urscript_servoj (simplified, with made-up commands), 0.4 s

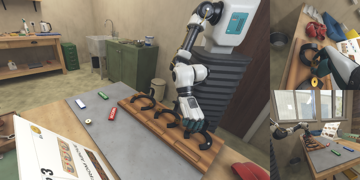R joints 17 18 91 31 -74 -20, 526 -305 54, 0 0 -100, 93 36 0, 15, tips 11 25 124, 19 66 126, 6 45 69, -10 42 62, -22 41 56. Torso joints 442. Base. Camera 929 -525 447, -87 -4 -50, -7 100 5
servoj([0.3043, 0.3213, 1.5966, 0.5415, -1.2930, -0.3505])
rq_move(214)
set_thumb([0.011, 0.025, 0.124])
set_index([0.019, 0.066, 0.126])
set_middle([0.006, 0.045, 0.069])
set_ring([-0.010, 0.042, 0.062])
set_little([-0.022, 0.041, 0.056])
set_torso([0.442])
set_base([0.000, 0.000, 0.0000])

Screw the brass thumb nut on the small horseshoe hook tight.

rq_move(255)
set_thumb([0.003, 0.037, 0.124])
set_index([0.027, 0.054, 0.124])
set_little([-0.021, 0.041, 0.055])
